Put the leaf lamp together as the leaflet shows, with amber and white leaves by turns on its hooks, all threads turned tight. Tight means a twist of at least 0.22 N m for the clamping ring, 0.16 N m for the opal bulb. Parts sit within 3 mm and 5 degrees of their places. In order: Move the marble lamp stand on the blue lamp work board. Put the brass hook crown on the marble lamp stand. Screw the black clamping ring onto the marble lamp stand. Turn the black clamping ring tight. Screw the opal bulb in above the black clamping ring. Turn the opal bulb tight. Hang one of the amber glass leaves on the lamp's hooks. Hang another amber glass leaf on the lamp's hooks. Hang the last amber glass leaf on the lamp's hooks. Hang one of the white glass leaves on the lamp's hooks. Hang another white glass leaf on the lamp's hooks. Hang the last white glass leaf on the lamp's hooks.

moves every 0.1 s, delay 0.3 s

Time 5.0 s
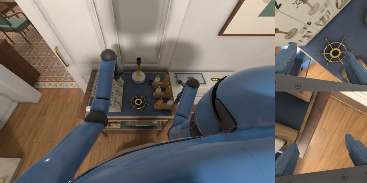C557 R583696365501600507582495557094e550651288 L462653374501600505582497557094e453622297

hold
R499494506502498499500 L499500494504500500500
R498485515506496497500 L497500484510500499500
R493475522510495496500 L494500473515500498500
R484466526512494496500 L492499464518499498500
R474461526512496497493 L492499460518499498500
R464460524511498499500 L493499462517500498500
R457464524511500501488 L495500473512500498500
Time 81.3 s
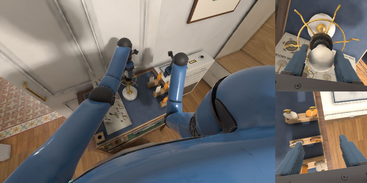C557 R556652396505590542587476542072e547646307 L481650390500600500568500426055e464596312

hold
hold
hold
hold
L500500500500500500495
hold
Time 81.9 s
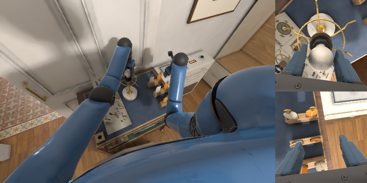C557 R556652396505590542587476542072e547646307 L481649390500600500592500461055e464596312

hold
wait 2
L500500500501500500495
hold
L500500499500500500495
hold
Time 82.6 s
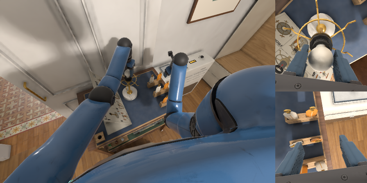C557 R556652396505590542587476542072e547646307 L481649390500600500592500461045e464596312

hold
L500500499500506500500
L500500499500526500495
L500500499499544500500
L500500499499551500500
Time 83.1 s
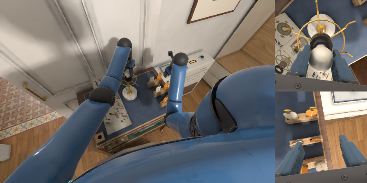C557 R556652396505590542587476542072e547646307 L481649390500600501592500460043e464596311

L500500499500552500505
L499500500500552500500
L499500500500553500500
L499500500500553500500
L499500500500552500500
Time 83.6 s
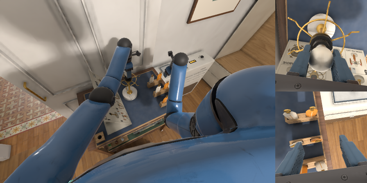C557 R556652396505590542587476542072e547646307 L481650390500600501531500405043e464597311

L499500500500552501500
L499500501500552501500
L499500501500552500500
L499500501499552500500
L500500501499552501500
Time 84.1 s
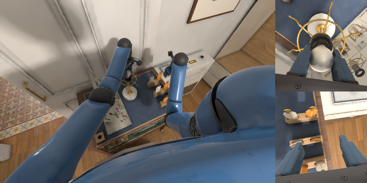C557 R556652396505590542587476542072e547646307 L481650389500600500437500422043e463597312

L500500501500552501500
L500500501500553501500
L500500502500553501500
L500500502500552501500
L500500501501552501500
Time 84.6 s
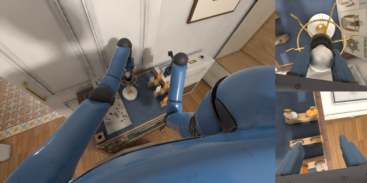C557 R556652396505590542587476542072e547646307 L481650389500600500400500510043e464596312

L501500502501552500500
L501500501500552500500
L501500501501553501500
L501500501501553500500
L502500501500552500500
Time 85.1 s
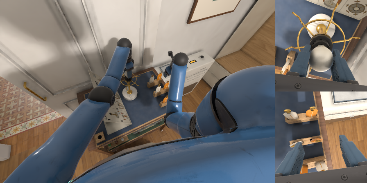C557 R556652396505590542587476542072e547646307 L481650389500600499454501589043e464596312

L502500501500552500500
L501500500500552500500
L501500500500552500500
L501500500500553500500
L501500500500553500500
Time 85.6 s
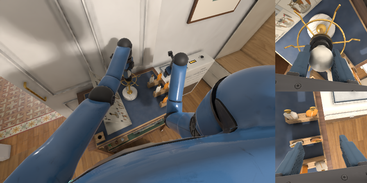C557 R556652396505590542587476542072e547646307 L481650390500600500549500587043e464595312

L501500499500552500500
L501500499500545500512
L501499499500526500500
hold
hold
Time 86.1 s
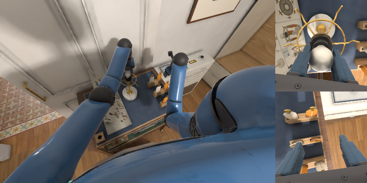C557 R556652396505590542587476542072e547646307 L481650390500600500600500508043e464596312

hold
hold
L499500500500494500500
L499500500500474500500
L500500500500455500500
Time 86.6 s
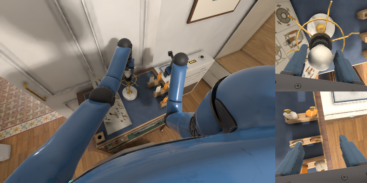C557 R556652396505590542587476542072e547646307 L481650390500600500600500494055e464596312

L500500500500449500500
L500500500500448500500
L500500499500447500500
L500499499500447500500
L500499500500448500500
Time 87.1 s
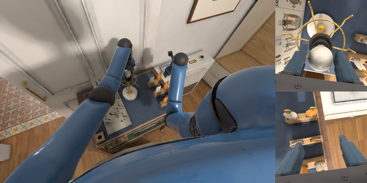C557 R556652396505590542587476542072e547646307 L481650390500600500583500556055e464596312

L500499500501448500500
L500500500501448500500
L500500499500448500500
L500500499500448500500
L500500500500448500500
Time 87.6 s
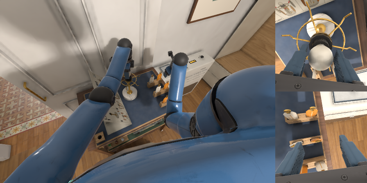C557 R556652396505590542587476542072e547646307 L481650390500600501498499600055e464596312

L500500500500448500500
L500499500500448500500
L500499500500448499500
L500499500500448499500
L499500499500448500500
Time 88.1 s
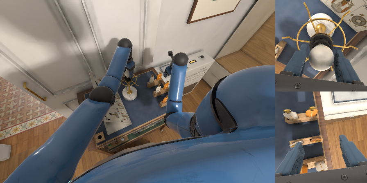C557 R556652396505590542587476542072e547646307 L481650390499600500415499553055e464596312

L500500499500447500500
L500500499500448500500
L500499500501448500500
L500499500501448500500
L500500500500448500500
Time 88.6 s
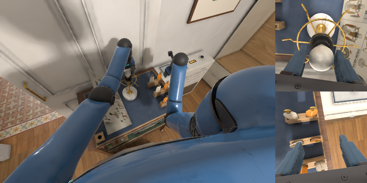C557 R556652396505590542587476542072e547646307 L481650390500600500409500458055e464596312

L500500500500448500500
L500499500500447500500
L500500499500447500500
L500500500501448500500
L500500500501448500500
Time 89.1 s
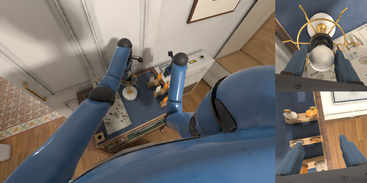C557 R556652396505590542587476542072e547646307 L481650390500600500485500401055e464596312

L500499500500448500500
L500499499500448500500
L500499500501454500500
L500500500501474500500
hold
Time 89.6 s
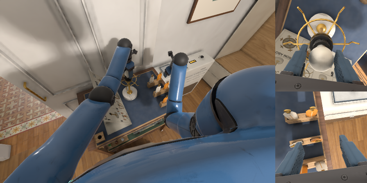C557 R556652396505590542587476542072e547646307 L481650390500600500575500434055e464596312

L500500499
hold
hold
L500500500500500500495
hold
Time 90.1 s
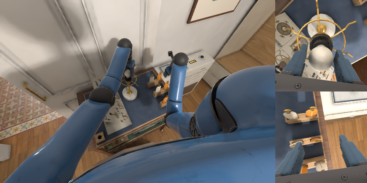C557 R556652396505590542587476542072e547646307 L481650390499600501592501461055e464597311

hold
hold
L500499499500500500495
hold
L500500500500500500495
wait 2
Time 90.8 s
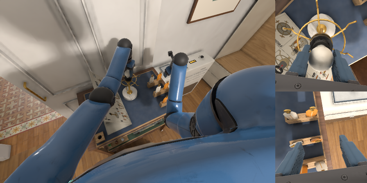C557 R556652396505590542587476542072e547646307 L481650390499600501592501461045e464597311

hold
L500500500500507500495
L500500500500527500500
L500500500499544500500
L500500500499551500500
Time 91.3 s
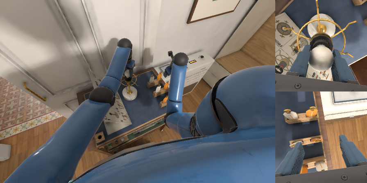C557 R556652396505590542587476542072e547646307 L481650390500600501592501460043e464596312

L500500500500552500500
L500500500500552500505
L500500500499552500500
L500500500499552500500
L500500500499553500500
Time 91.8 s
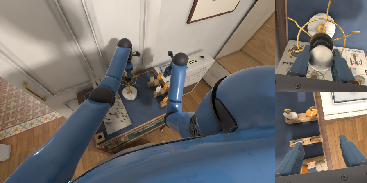C557 R556652396505590542587476542072e547646307 L481650390500600501531501405043e464596312

L500500500499553500500
L500500500499552500500
L500500500499552501500
L500500500499552501500
L500500500499553501500
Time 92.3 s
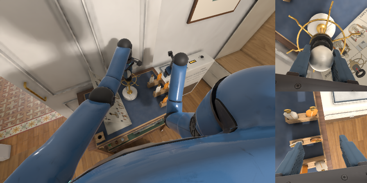C557 R556652396505590542587476542072e547646307 L481650390500600501437501422043e464596312

L500500501500553501500
L500500501500552501500
L500500501500552501500
L500500501500552501500
L500500501500553501500
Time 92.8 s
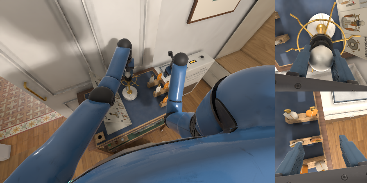C557 R556652396505590542587476542072e547646307 L481651390501600500401501510043e464596312

L500500501501553501500
L501500501501552501500
L501500501501552501500
L501500501501552500500
L501500501501552500500
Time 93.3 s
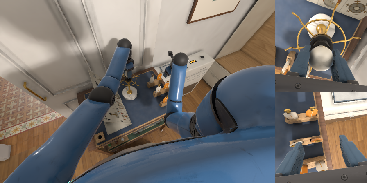C557 R556652396505590542587476542072e547646307 L481651389500600500454500589043e463596312

L501500501500553500500
L501500500500552500500
L501500500501552500500
L501500500500552500500
L501500500500553500500
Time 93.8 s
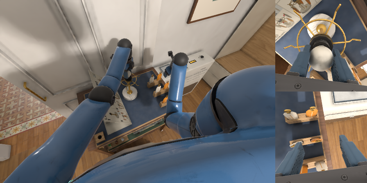C557 R556652396505590542587476542072e547646307 L481651390499600500549501587043e464595312

L501500500500553500500
L501500500500545500512
L500500500500526500500
hold
hold
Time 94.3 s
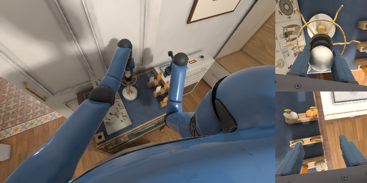C557 R556652396505590542587476542072e547646307 L481651390500600500600500508043e464596312

hold
hold
L500499499500494500500
L500499499500477500500
L500500500500461500500
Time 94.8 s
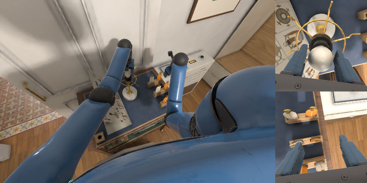C557 R556652396505590542587476542072e547646307 L481651390500600500600500493055e464596311

L500500500500455500500
L500499500500454500500
L500500500500454500500
L500500499501454500500
L500499499501455500500
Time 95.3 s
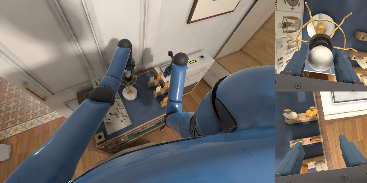C557 R556652396505590542587476542072e547646307 L481651390499600500587500549055e464596312

L500499499500455500500
L500500500500454500500
L500500500500454500500
L500499500500454500500
L500499500500460500500
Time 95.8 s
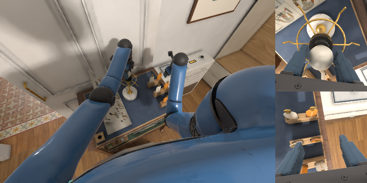C557 R556652396505590542587476542072e547646307 L481651390499600500518500598055e464596312

L500500499500478500500
hold
hold
L500500500500500500500
hold
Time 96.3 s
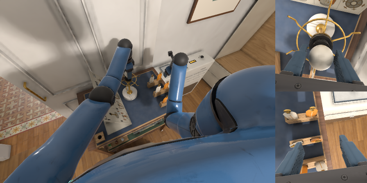C557 R556652396505590542587476542072e547646307 L481651390499600500456500590055e464596312

hold
L498500499
L498500499500500500495
hold
hold
L500500499500500500495
